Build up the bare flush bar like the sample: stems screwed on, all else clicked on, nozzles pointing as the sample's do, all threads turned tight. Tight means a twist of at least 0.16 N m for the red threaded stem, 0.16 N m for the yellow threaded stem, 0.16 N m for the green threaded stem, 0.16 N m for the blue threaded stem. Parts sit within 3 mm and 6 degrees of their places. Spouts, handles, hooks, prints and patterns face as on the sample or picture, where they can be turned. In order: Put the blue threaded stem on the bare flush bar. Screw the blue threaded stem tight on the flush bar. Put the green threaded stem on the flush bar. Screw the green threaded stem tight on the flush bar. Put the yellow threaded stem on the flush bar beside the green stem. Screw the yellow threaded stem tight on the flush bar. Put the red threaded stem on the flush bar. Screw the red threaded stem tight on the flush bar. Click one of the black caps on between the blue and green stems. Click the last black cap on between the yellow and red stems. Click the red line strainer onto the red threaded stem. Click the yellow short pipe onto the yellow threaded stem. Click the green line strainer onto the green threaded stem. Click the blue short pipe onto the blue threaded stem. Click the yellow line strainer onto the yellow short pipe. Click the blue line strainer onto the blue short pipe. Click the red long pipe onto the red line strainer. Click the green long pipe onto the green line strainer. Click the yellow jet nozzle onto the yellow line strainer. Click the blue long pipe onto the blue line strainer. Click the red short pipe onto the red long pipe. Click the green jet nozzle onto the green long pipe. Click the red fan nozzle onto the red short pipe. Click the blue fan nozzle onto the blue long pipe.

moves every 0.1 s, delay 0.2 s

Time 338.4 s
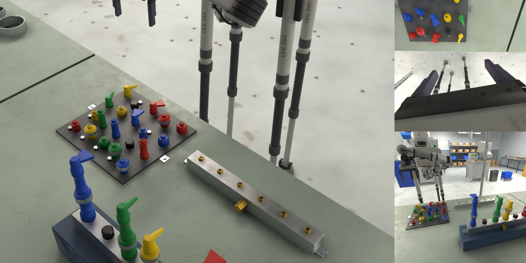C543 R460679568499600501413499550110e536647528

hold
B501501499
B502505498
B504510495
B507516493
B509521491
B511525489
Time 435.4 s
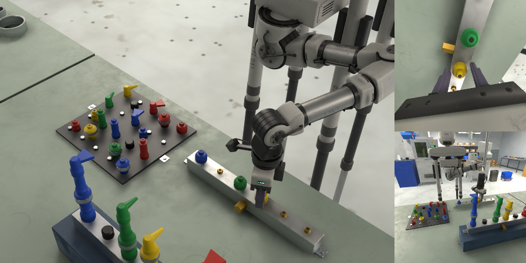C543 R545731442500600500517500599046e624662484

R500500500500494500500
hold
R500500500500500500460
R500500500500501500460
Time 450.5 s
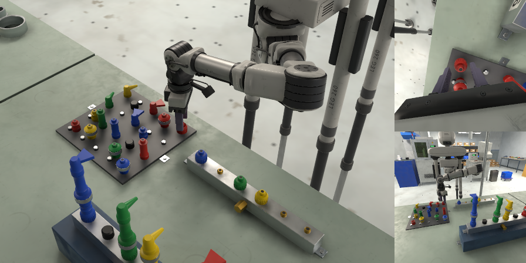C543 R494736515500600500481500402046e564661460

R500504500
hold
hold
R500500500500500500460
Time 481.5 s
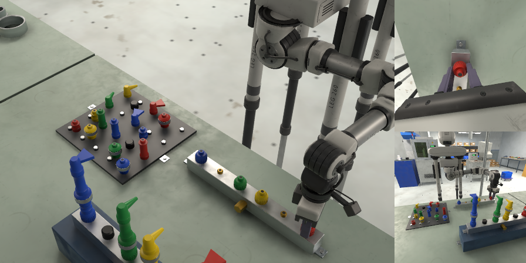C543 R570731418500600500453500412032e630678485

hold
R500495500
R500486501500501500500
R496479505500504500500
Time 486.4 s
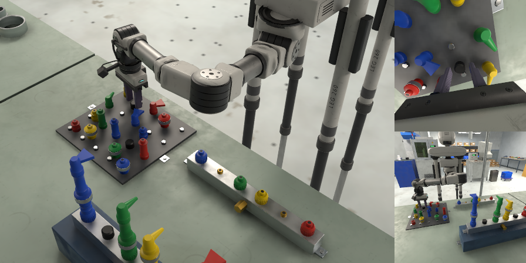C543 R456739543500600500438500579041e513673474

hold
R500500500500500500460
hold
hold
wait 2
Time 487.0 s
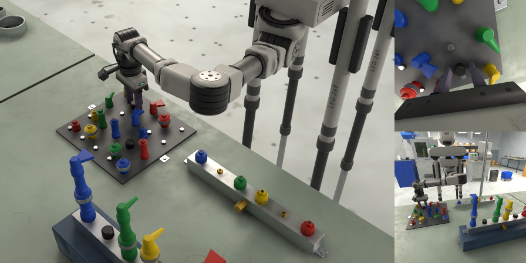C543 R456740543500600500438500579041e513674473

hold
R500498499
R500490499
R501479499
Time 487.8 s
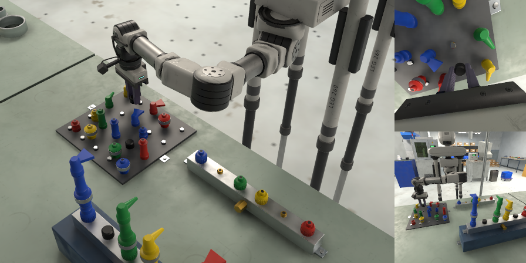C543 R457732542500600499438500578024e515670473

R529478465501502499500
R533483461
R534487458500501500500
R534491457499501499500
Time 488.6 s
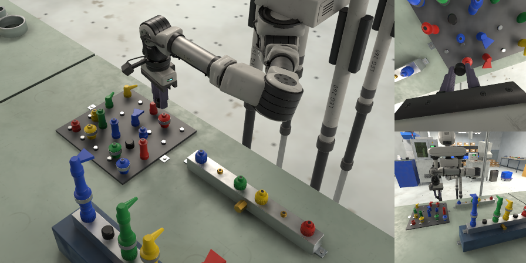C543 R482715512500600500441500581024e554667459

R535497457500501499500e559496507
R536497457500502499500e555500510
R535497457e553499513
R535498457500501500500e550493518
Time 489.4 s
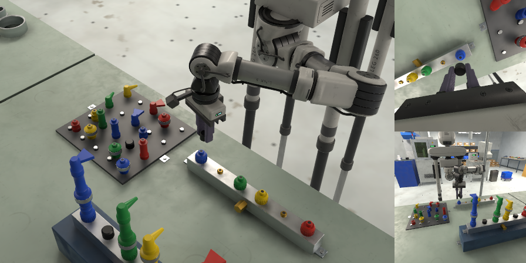C543 R513713475500600500445499583024e601669466

R509504489
hold
hold
hold
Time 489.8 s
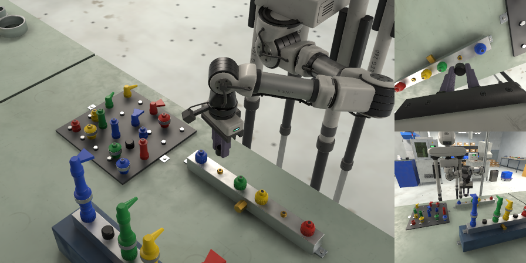C543 R521714465500600500446500584024e609673469

R499509501
R499518501
R500526501
R500530501
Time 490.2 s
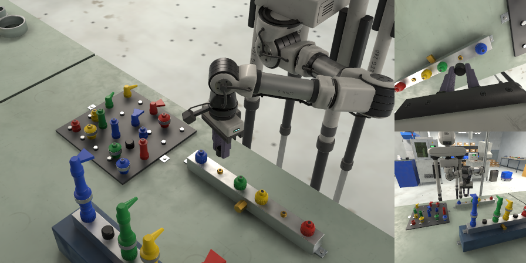C543 R521716465500600500446500584024e609674469

R500526500
R500518500
R500512500
R500510500
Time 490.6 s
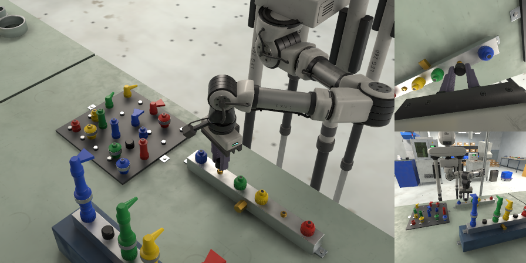C543 R521727466500600500446500584024e610679469

R500509500
R500511501
R500512501
R500514502
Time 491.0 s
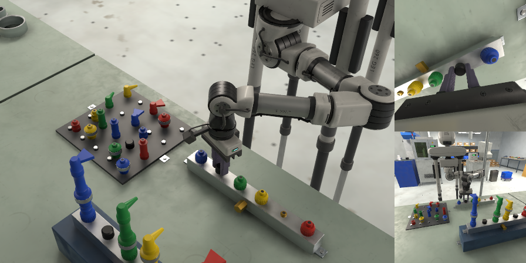C543 R521731465500600499446501584024e610681469

R499515502
hold
hold
hold
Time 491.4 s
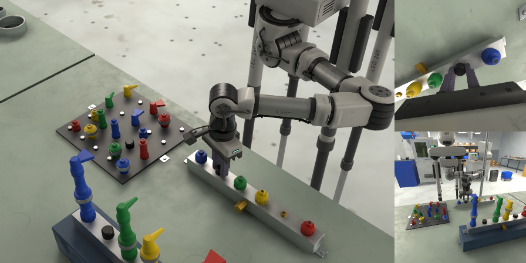C543 R521732465499600499446501584024e610682469

R500510502
R500505501
R500501501
R500498501
R500497501
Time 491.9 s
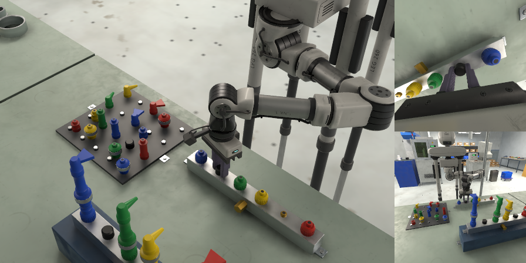C543 R521732465500600499446501584024e610682469

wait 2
R500497501501501500517
hold
R500497501500500500500
hold
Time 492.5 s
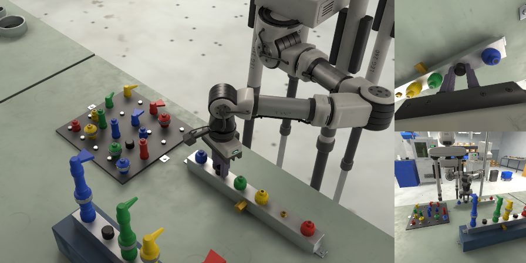C543 R521732465500600500446500584024e610682469

hold
hold
R500495500
R499485501
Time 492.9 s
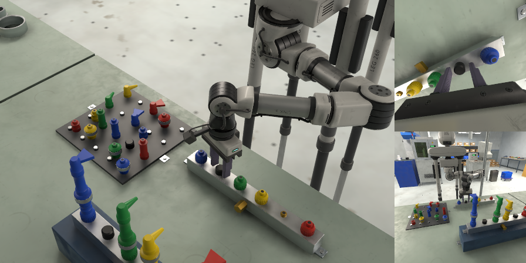C543 R521731465500600499446500584041e610681469

R492476504
R481473510
R468476516
R458482522500499500500
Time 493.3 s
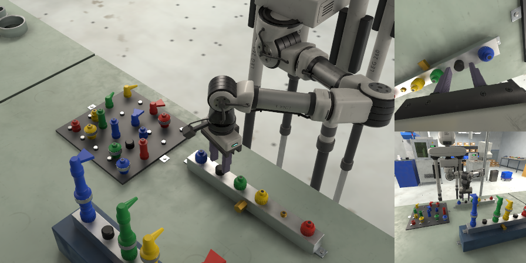C543 R520725466500600500446500584041e609678468

R452488525
R451493526
R451497526
R450499526500499500500
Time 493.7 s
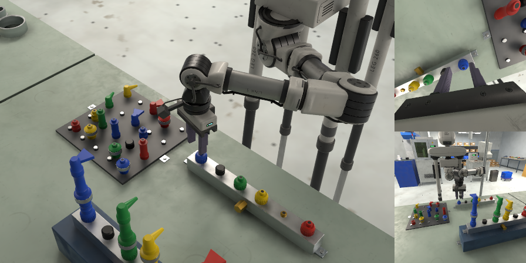C543 R503717475500600500445500584041e591671462

R450500527
R450501527
R451505526500500501500e446494505
R452508525
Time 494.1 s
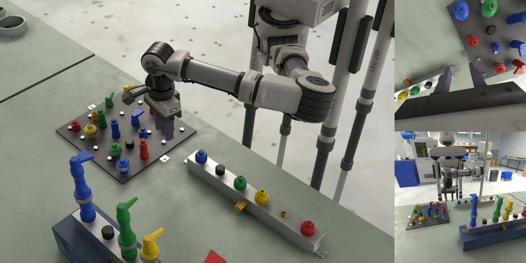C543 R481716486501600500444501583041e566667459

R459514521500499501500
R472522515
R485527508
R494527502
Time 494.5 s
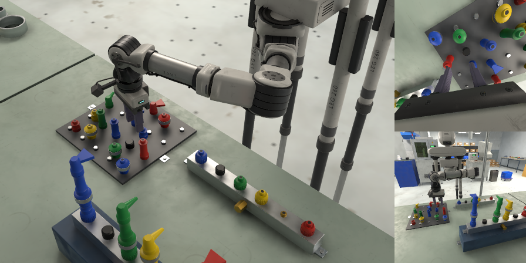C543 R463719496501600500444500583041e543666461

R499520501
R501509500
hold
hold
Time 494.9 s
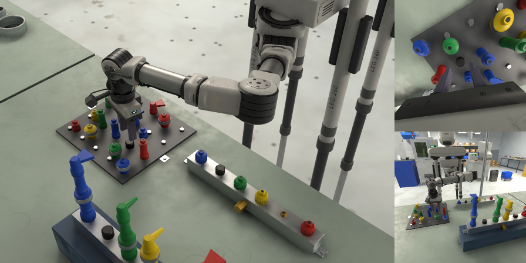C543 R457730499500600500444500583041e539671461

R500500500
R500504500
R500511500
R499516500
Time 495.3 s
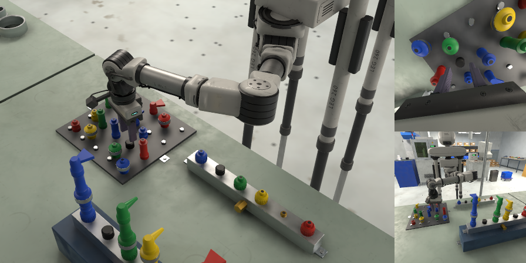C543 R457731499500600500443500583041e539671461

R500519501
R500517501
R500512500
R500507500
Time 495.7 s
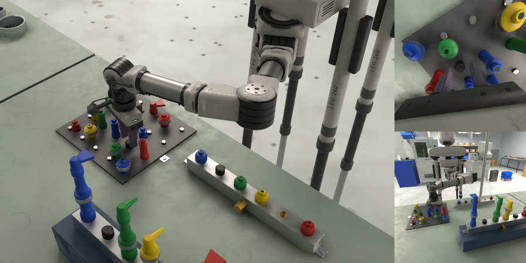C543 R457738499500600500443500582041e538674461

hold
hold
R500499500499500500460
hold
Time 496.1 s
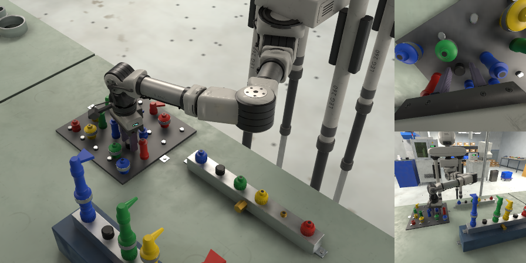C543 R457740499500600500443500582041e538676461

R500500500500500500500
hold
hold
hold
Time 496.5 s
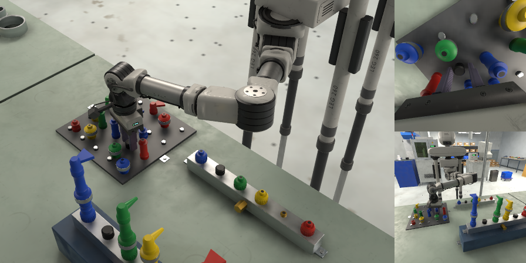C543 R457740499500600500443500582036e538675461

R500498500
R500490500
R501480499
R503469498500499500500
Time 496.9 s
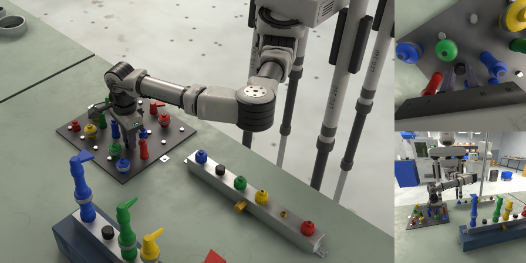C543 R457740499500600500443500582024e538675461

R506462496500497500500
R514461490500496500500
R523465483500496500500
R532471478500495500500
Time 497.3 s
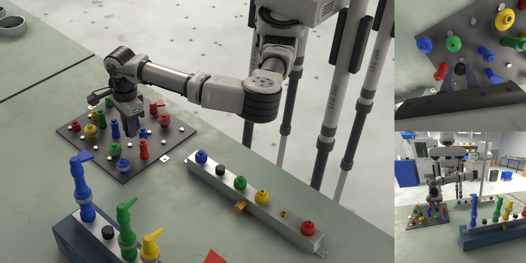C543 R459728498500600500442500581024e540669461

R538476474500495499500
R541482472501495499500
R543486470501494500500
R544489469500494500500
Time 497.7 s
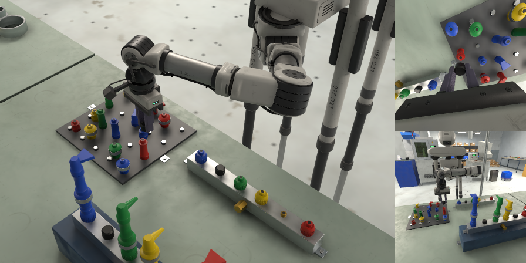C543 R474714488500600500436500577024e556664460

R544491470500495499500
R544493470500495499500
R544494469500495499500
R545495469500495499500
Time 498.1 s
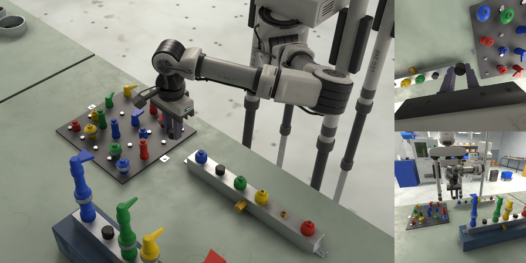C543 R490709476500600500430500572024e578664461

R544494469500494500500
R544494469500494500500e542494519
R544494469500495500500e540485524
R545495470500495499500
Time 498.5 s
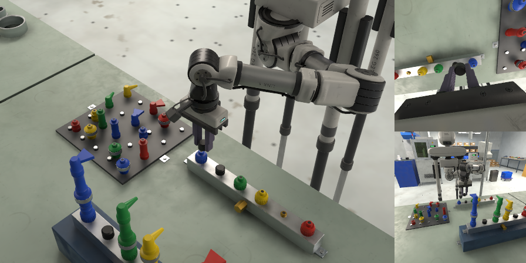C543 R512707461499600500424499565024e598666465

R545496470500495499500
R544497469500494500500
R544498469500494500500
R545501469499495499500
